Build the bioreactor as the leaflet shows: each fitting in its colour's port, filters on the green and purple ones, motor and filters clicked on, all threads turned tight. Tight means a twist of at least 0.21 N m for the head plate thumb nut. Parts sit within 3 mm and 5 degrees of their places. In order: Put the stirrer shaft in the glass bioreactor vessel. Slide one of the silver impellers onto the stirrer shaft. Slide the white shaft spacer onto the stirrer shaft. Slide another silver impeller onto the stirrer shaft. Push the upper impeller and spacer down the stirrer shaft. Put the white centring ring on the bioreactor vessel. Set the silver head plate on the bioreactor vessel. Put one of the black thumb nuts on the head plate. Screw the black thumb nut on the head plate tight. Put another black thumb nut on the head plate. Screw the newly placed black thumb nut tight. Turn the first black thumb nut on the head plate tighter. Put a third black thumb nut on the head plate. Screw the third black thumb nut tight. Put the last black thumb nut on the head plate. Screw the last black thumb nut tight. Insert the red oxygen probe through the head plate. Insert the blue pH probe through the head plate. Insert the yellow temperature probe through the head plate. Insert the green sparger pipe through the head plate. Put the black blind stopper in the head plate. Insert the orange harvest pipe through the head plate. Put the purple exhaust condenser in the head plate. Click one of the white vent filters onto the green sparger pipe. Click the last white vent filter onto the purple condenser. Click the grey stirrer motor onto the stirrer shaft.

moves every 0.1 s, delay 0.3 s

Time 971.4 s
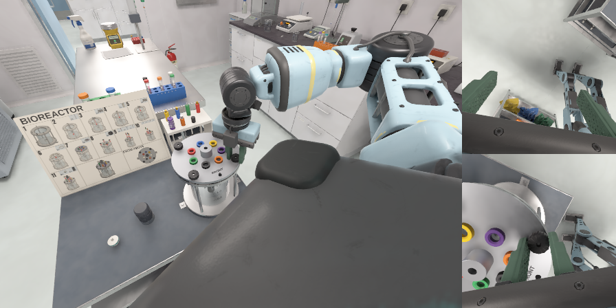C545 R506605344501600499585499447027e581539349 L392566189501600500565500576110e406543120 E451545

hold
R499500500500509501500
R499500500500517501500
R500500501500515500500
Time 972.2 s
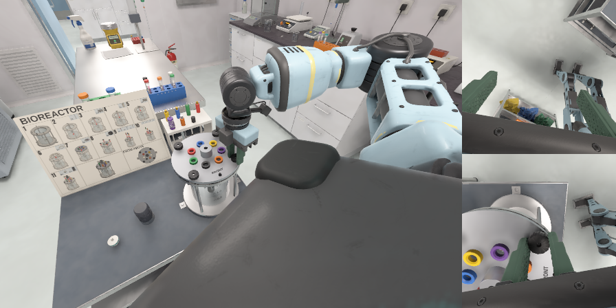C545 R506605344501600499565499424027e581540348 L392565189501600500565500576110e406543120 E451545

hold
hold
R500500501500502500513
hold
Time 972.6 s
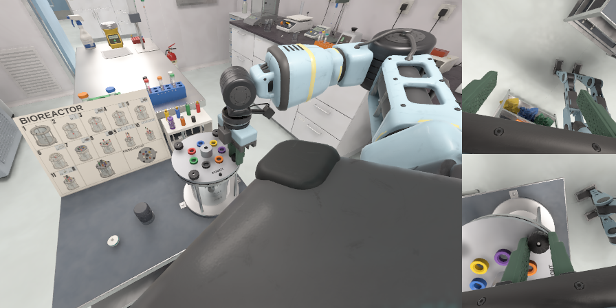C545 R506605344501600499552499415027e581538348 L392565189501600500565500576110e406543120 E451545

R500500500
hold
hold
hold
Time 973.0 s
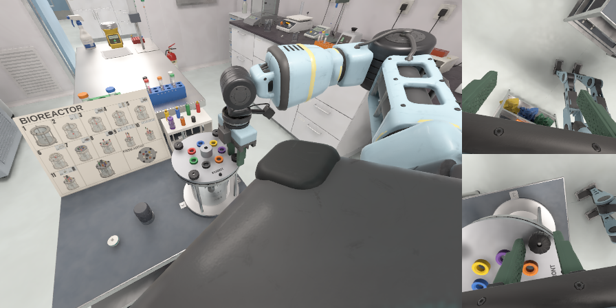C545 R506605344501600499551499414040e581538348 L392565189501600500565500576110e406543120 E451545

R500491500
R500482500
R500480500
R500483500
R500490500
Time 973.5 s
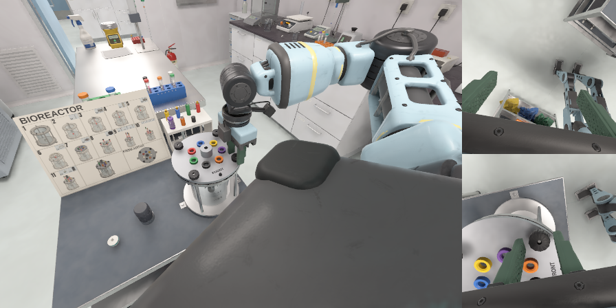C545 R506602344500600499551499414040e582538348 L392565189501600500565500576110e406543120 E451545

R500497500
hold
hold
B500499501
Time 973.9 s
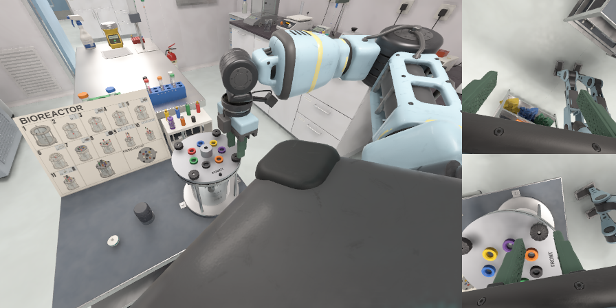C545 R506596344500600499551499414040e582537348 L392565189501600500565500576110e406543120 E451545

B499495504
R500500500 B497490507
B495485510
B494481514
B493476517
B492472520
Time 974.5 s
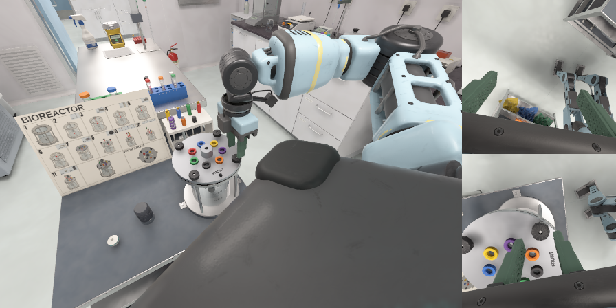C545 R506596344501600499551499414040e583537348 L392565189501600500565500576110e406543121 E451545

B491469522
B491467524
B490465525
B490464526
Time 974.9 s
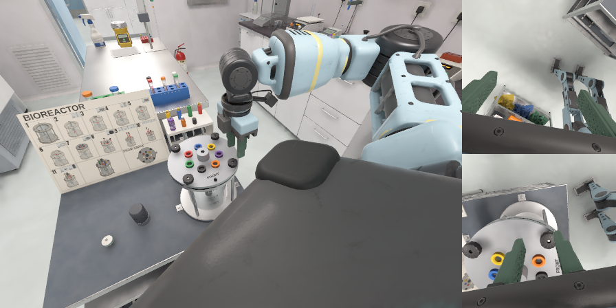C545 R506596344501600499551499414040e583537348 L392565189501600500565500576110e406543121 E451545

B490464527
B490463527
B490464525
B490467524
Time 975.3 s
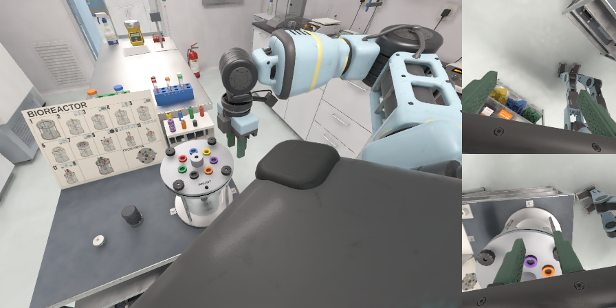C545 R506596344501600499551499414040e582537348 L392565189501600500565500576110e406543120 E451545

B491469523
B492472520
B493476517
B494480515
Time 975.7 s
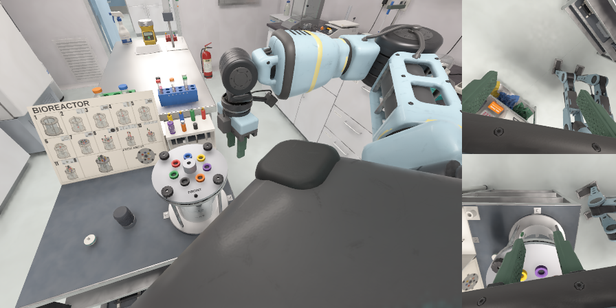C546 R506596344501600499551499414040e582537347 L392565189500600500565500576110e406543120 E451545

B495484512
B497489508
B498494504
B499497502
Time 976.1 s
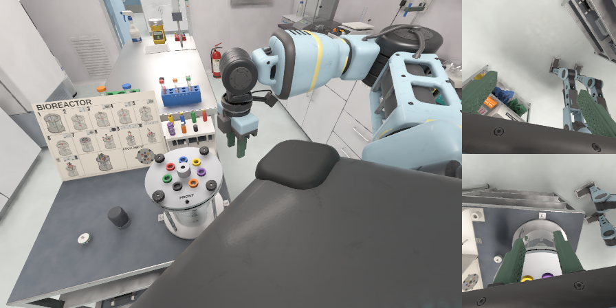C546 R506596344500600499551499414040e582537347 L392565188500600500565500576110e406543120 E451545

B498496504
B495491507
B492485511
B490479515
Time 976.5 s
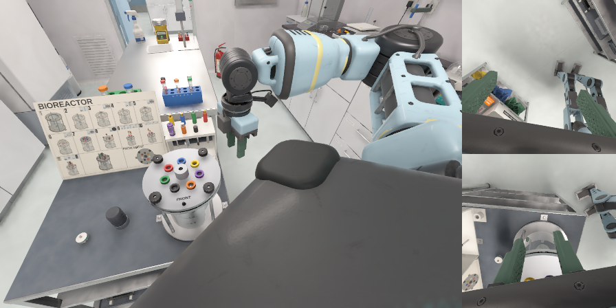C545 R506596344501600499551499414040e582537348 L392565189501600500565500576110e406543120 E451545

B488475519
B486471522
B484468524
B483466526
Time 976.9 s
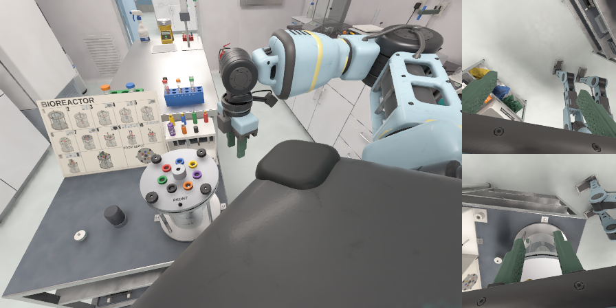C545 R506596344501600499551499414040e582537348 L392565189501600500565500576110e406543121 E451545

B482465527
B482464527
B482464527
B483464527
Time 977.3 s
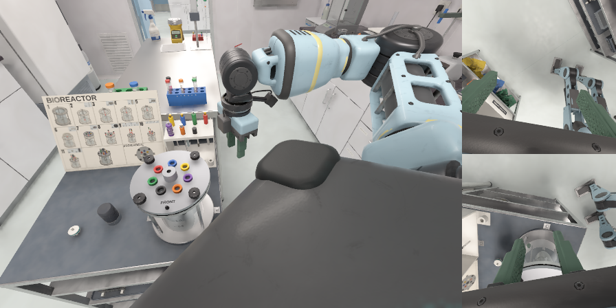C545 R506596344501600499551499414040e583537349 L392565189501600500565500576110e409543120 E451545

B484466526
B485469524
B486472522
B487476519
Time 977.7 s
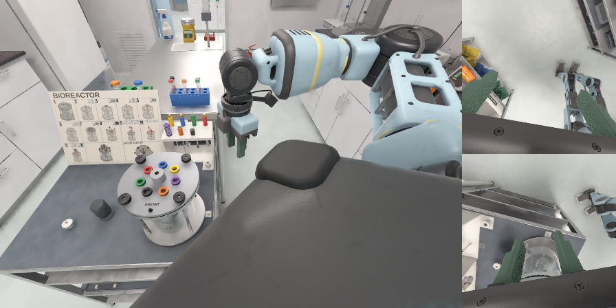C545 R506596344501600499551499414040e583537349 L392565189501600500565500576110e408543120 E451545

B490480515
B493485511
B495490507
hold
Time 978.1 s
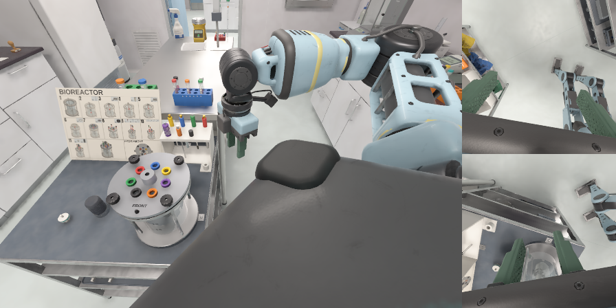C545 R506596344501600499551499414040e582537348 L392565189500600500565500576110e406543120 E451545

B500498502
B500495504
B501489508
B501484512
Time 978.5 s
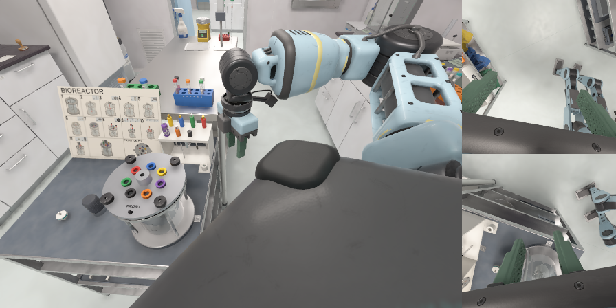C546 R506596344500600499551499414040e582537347 L392565188500600500565500576110e405543120 E451545

B501479515
B501475517
B502472520
B503469522
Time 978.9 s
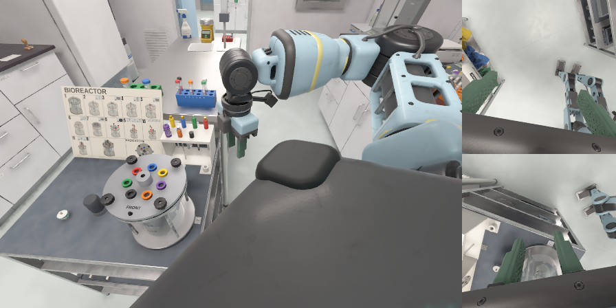C545 R506596344501600499551499414040e582537349 L392565189501600500565500576110e407543121 E451545

B503467524
B503465525
B503464526
B503463526
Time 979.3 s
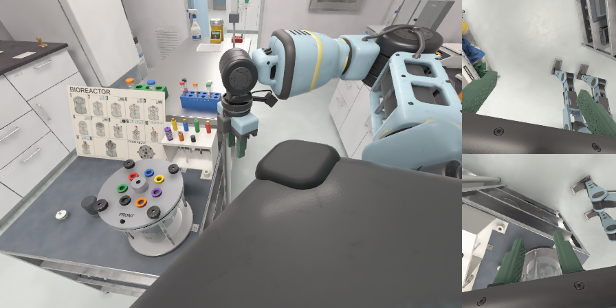C545 R506596344501600499551499414040e582537350 L392565189501600500565500576110e408543121 E451545

B502463526
B502465526
B503467525
B503468523
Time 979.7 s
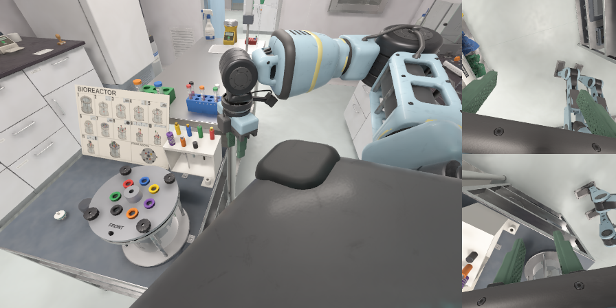C545 R506596344501600499551499414040e582537348 L392565189501600500565500576110e406543120 E451545

B502471520
B502475518
B502479515
B501483513
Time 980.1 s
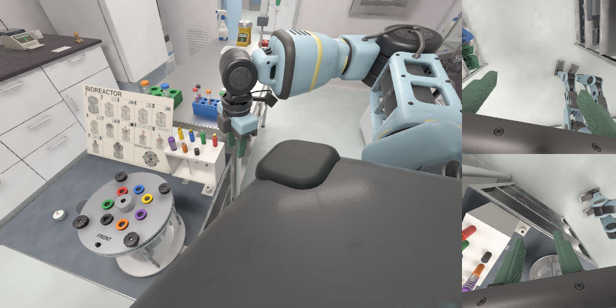C545 R506596344501600499551499414040e582537348 L392565189501600500565500576110e406543120 E451545

B500487510
B500492506
hold
hold
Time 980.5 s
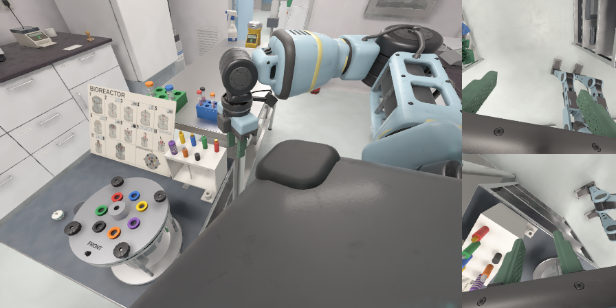C546 R506596344501600499551499414040e582537347 L392565189501600500565500576110e406543120 E451545

hold
E508500
E532501
E565501
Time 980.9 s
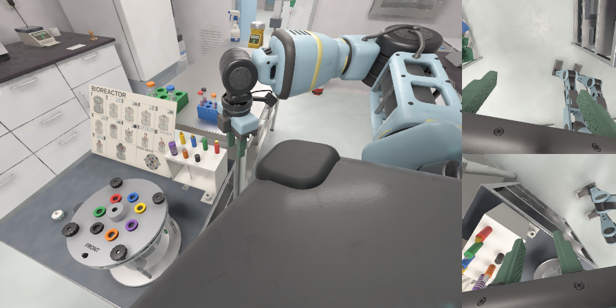C545 R506596344501600499551499414040e582537348 L392565189501600500565500576110e406543120 E451545

E593502
E605502
E597502
E570501
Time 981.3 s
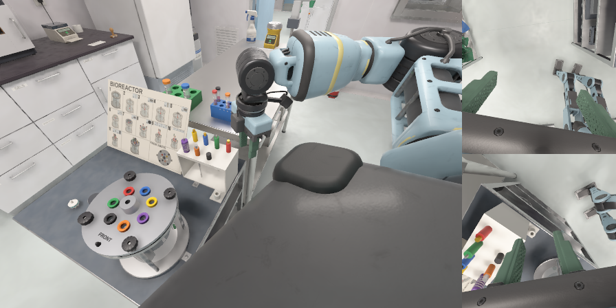C546 R519596343500600499541499409040e595537338 L388565201501600500573500568110e394543132 E457546

hold
hold
hold
hold
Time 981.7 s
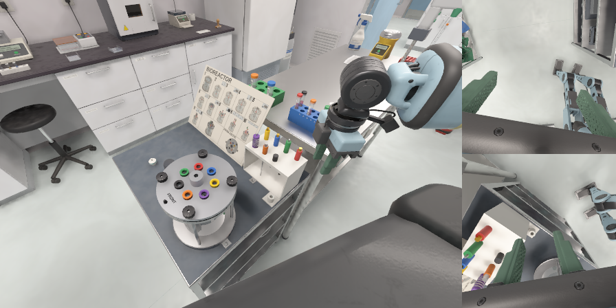C546 R563596327500600499501499400040e631536291 L387565250500600499594500533110e364543184 E481546

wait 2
R500499501
R500493506
R500488513500501500491
R500492525500502500500
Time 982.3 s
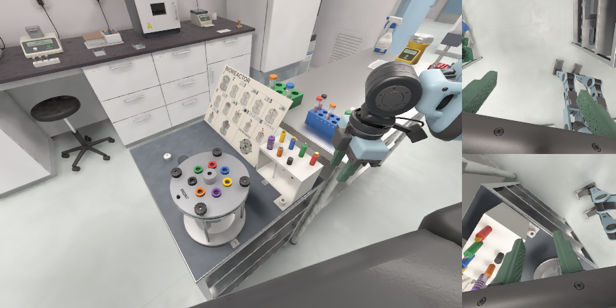C546 R569596323500600499495499400040e634536284 L388565256500600499596500528110e362543192 E484546

R501500537500502500500
R501509544500502500500
R501515545500503500500e480494522
R501518539
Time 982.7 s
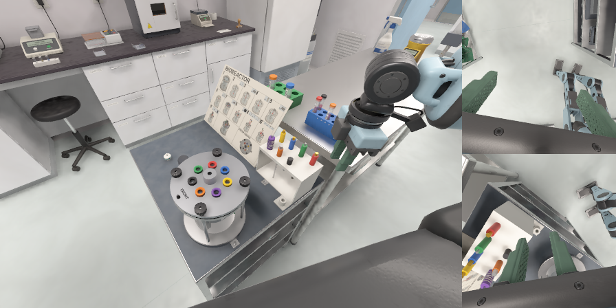C546 R569593331500600499493499400031e630534289 L388565256500600499596500528110e362543192 E484546

R501518531501502500500
R501516519
R501512511
R500506504
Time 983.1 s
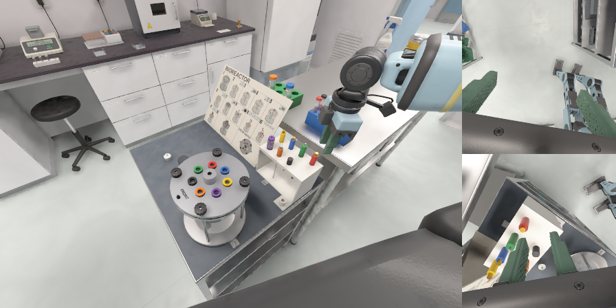C546 R569598348500600498490498401031e624533296 L388565256500600499596500528110e362543192 E484546

R500502501
hold
R500500500
R500501500
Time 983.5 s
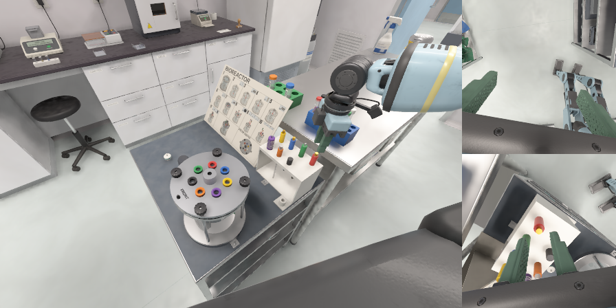C546 R569603354500600499489499401031e621534299 L388565256500600499596500528110e362543192 E484546

R501505499
R502511499
R502518499
R501523500
R501526500e497506504
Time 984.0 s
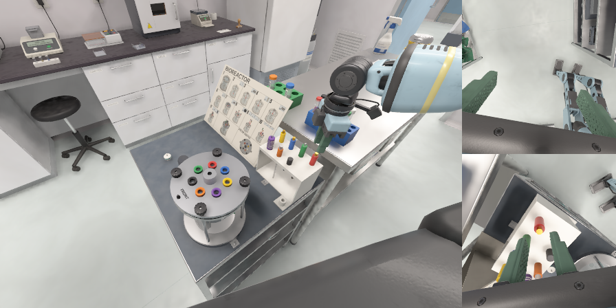C546 R570604354500600499489499401031e621534299 L388565256500600499596500528110e362543192 E484546

R500527500e497506504
R500521500e497506504
R500513500
R500507500
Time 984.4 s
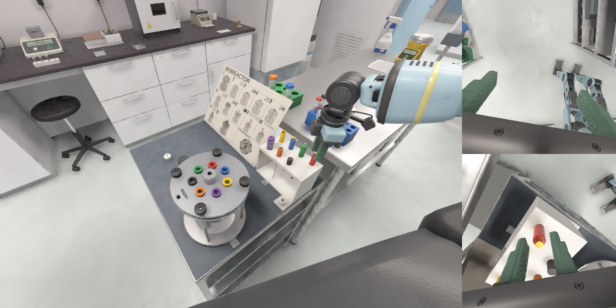C546 R570614353500600499488499401031e620537300 L388565256500600499596500528110e362543192 E484546

hold
R500501500
R500500500500501500477
hold
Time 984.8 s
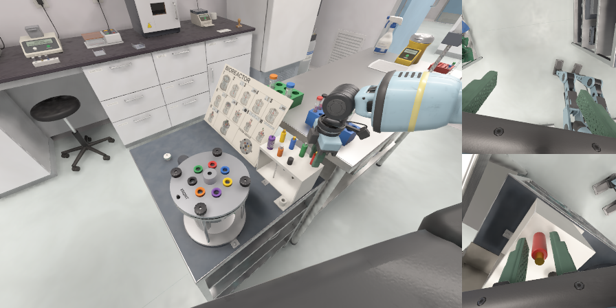C546 R570620353500600499488499401031e620539301 L388564256500600499596500528110e362543191 E484546

hold
hold
hold
hold
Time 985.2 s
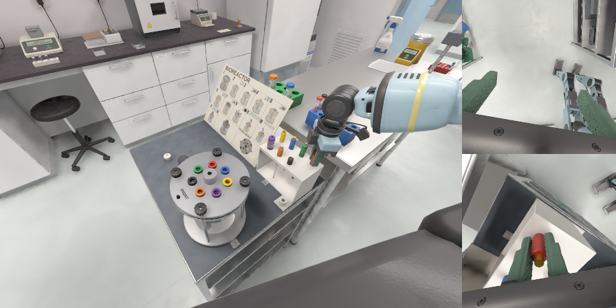C546 R570620353500600499487499401017e620539301 L388564256500600499596500528110e362543191 E484546

R500493500
R500485500
R500477500
R500472500
R499467500
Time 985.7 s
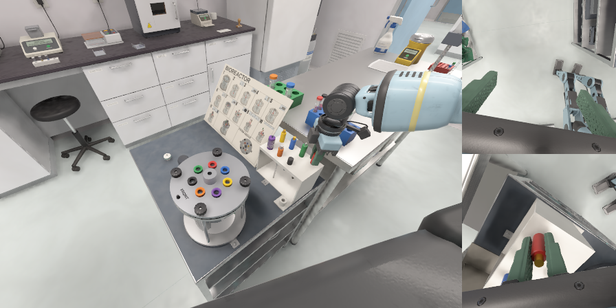C546 R570618353500600499488499401017e620538301 L388564256500600499596500528110e362543191 E484546

R500465500e502486495
R500464500
R499463500
R499465500
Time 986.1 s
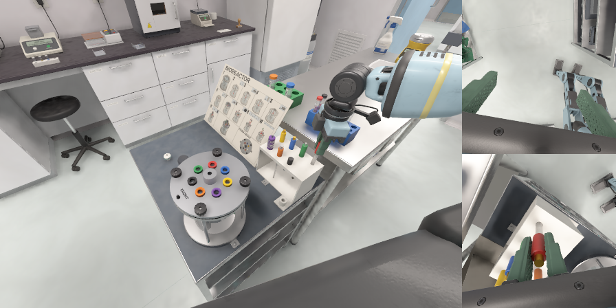C546 R570605353499600499488499401017e621535299 L388564256500600499596500528110e362543192 E484546

R496463499500498500500
R480465496500492500500
R462468492500486500500e480481511
R451472490500482499500e474479514
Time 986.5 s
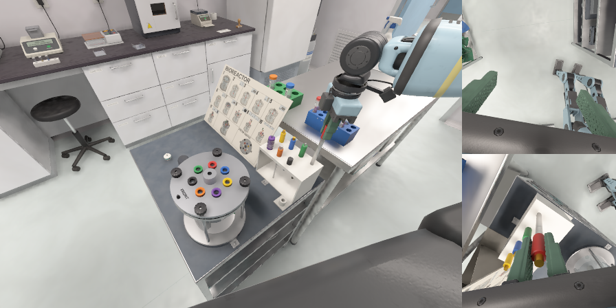C546 R570590353499600499488499401017e622530297 L388565256500600499596500528110e362543192 E484546

R448476490500481500500e470480515
R447480490500480500500
R446482489500480500500
R446484489500480501500
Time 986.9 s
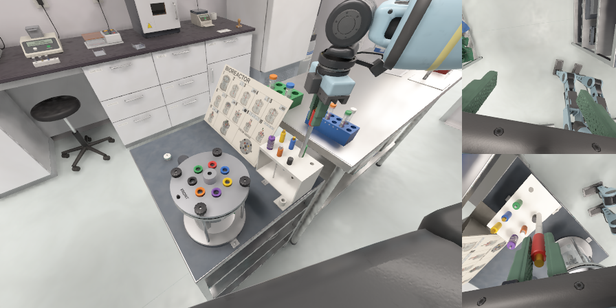C546 R553576350500600499510499401017e614523301 L388565256500600499596500528110e362543192 E484546

R446485489500480501500e460487513
R445487488500480500500e457487511
R444488488500479500500e454490510
R444491488500479500500e454495509
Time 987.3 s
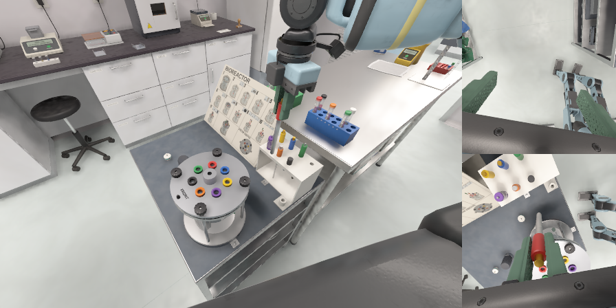C546 R530569345500600499540499408017e599517308 L388565256500600499596500528110e362543192 E484546

R446492489500480501500e454497507
R452498490500482501500e457499505
R460505492500485500500
R474507495500490500500
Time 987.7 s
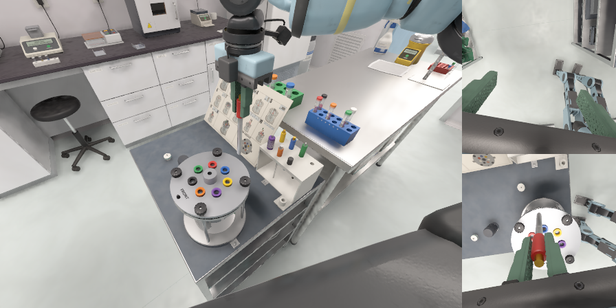C546 R505563340501600499567499425017e579512312 L388565256500600499596500528110e362543192 E484546

R488510498500495500500
R496506499
hold
hold
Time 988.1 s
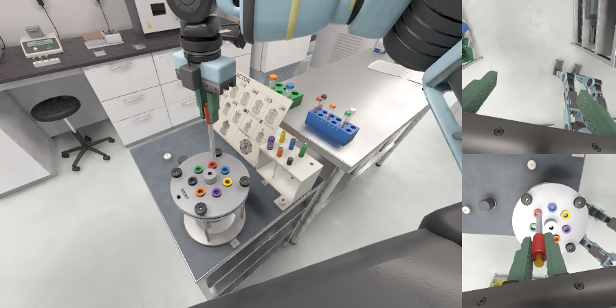C546 R490566337501600499580499440017e563514314 L388565256500600499596500528110e362543192 E484546

hold
R501504501
R501508501500500501500
R501511500
R500513500
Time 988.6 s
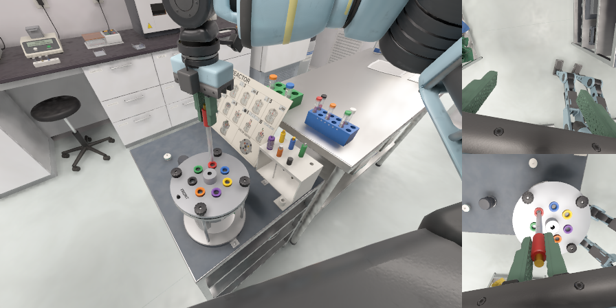C546 R490567337501600499580499440017e563514315 L388565256500600499596500528110e362543192 E484546

R500519500
R500527500
R500536500e500513505
R500541500e498514505
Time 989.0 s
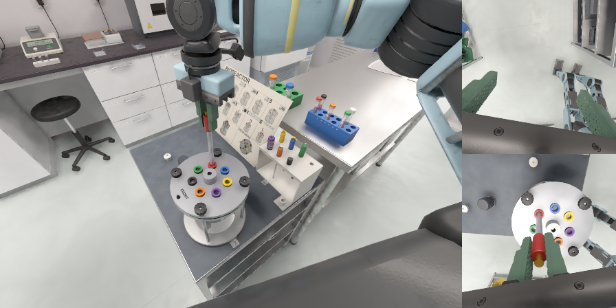C546 R490572337500600499580500440017e563517316 L388565256500600499596500528110e362543192 E484546

R500543500
R500541500
R500532500
R500519500
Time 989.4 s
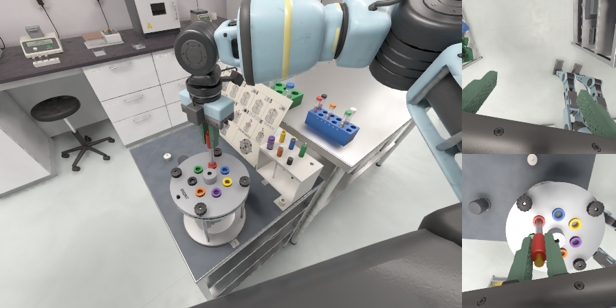C546 R490586337500600499580499440017e563522318 L388565256500600499596500528110e362543192 E484546

R500509500
R500504500
R500502500
hold
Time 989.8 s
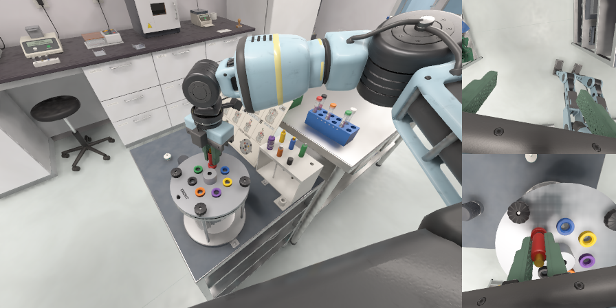C546 R490600337500600499580499440017e563529320 L388565256500600499596500528110e362543191 E484546

hold
R500501500500500500513
hold
hold
hold
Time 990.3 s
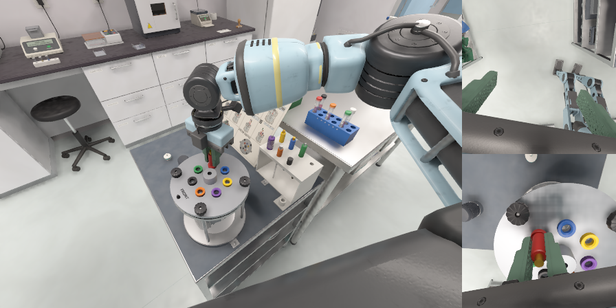C546 R490602337500600499580500440017e563530320 L388565256500600499596500528110e362543192 E484546

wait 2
R500492500
R500484500
R500475500e501487497
R503470502500499500500e503484496
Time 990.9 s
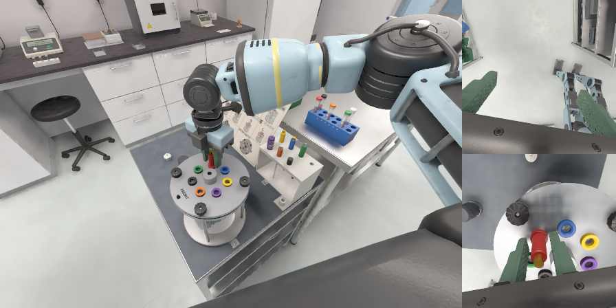C546 R490602337500600499580500440030e563530320 L388565256500600499596500528110e362543192 E484546

R518472509500495500500e516486496
R535480518500490500500
R547492525499486500500
R553503528499484500500
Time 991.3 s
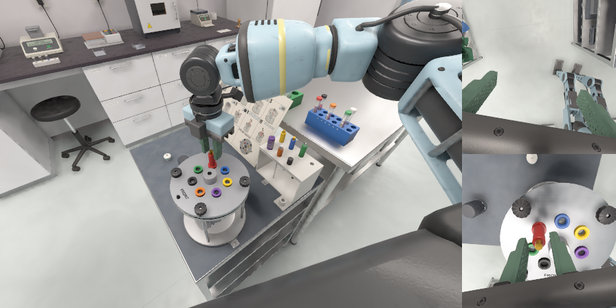C546 R491592337500600500580500441030e564525318 L388565256500600499596500528110e362543192 E484546

R554509529500484500500e538509496
R555511529501484499500
R554513528500484499500
R554514528500483500500
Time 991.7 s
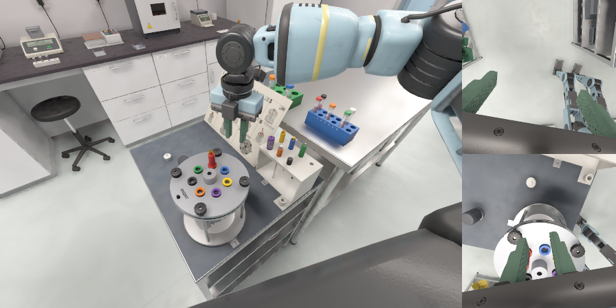C546 R509588347499600498590500457030e579526318 L388565256500600499596500528110e362543192 E484546

R553516528500483500500e526513493
R552517528500484499500e521511493
R546517524500486499500e515510495
R537515519501489500500
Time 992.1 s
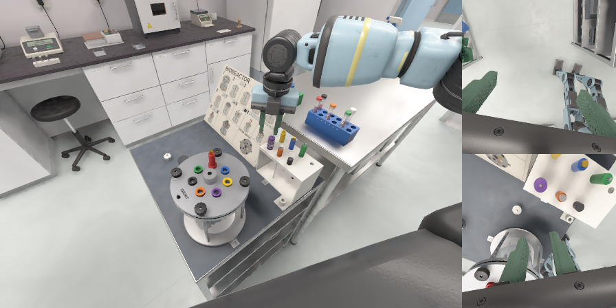C546 R533593359499600498598500481030e595531315 L388565256500600499596500528110e362543192 E484546

R525513513501492500500
R514511508500496500500
R506505504500498500500
hold
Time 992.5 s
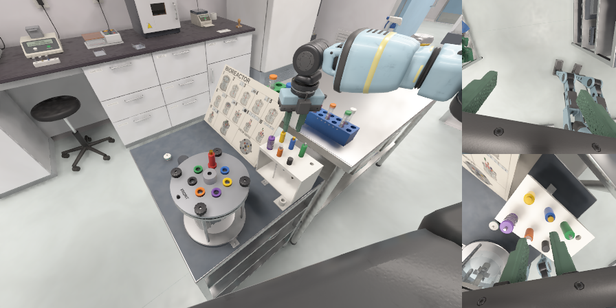C546 R553600370499600499600501501030e602536312 L388565256500600500596500528110e362543192 E484546

hold
hold
R499506500
R499512500
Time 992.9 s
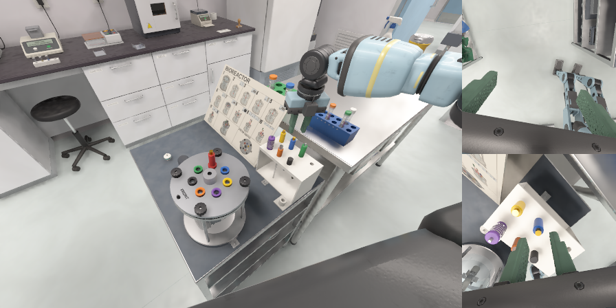C546 R557603372499600499600501506030e603538312 L388565256500600499596500528110e362543192 E484546

R500519500500500499500
R500523500501500499500
R500526500
R500526499
